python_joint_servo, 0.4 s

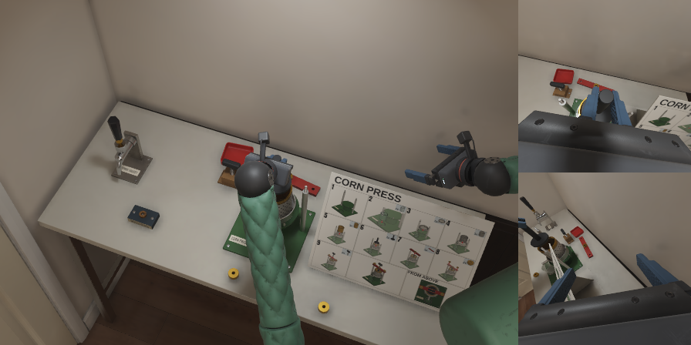R joints 92 64 -118 129 14 -39 -100, 706 -219 1136, 73 38 -57, 46 -89 -1, 110. L joints 18 -1 0 115 25 -88 155, 803 143 1122, 63 -43 -64, -57 -82 0, 21. Torso joints 901. Base. Camera -145 404 2482, 56 -12 -82, -23 -97 -1
right.servo_j([1.613, 1.109, -2.059, 2.256, 0.243, -0.677, -1.749])
right.gripper.move(0.110)
left.servo_j([0.311, -0.010, -0.003, 2.010, 0.441, -1.537, 2.707])
left.gripper.move(0.021)
torso.move(0.901)
base.move(0.000, 0.000, 0.000)

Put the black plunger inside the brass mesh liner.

right.servo_j([1.612, 1.110, -2.059, 2.256, 0.243, -0.675, -1.750])
left.servo_j([0.295, -0.009, 0.002, 1.985, 0.443, -1.498, 2.683])
left.gripper.move(0.009)
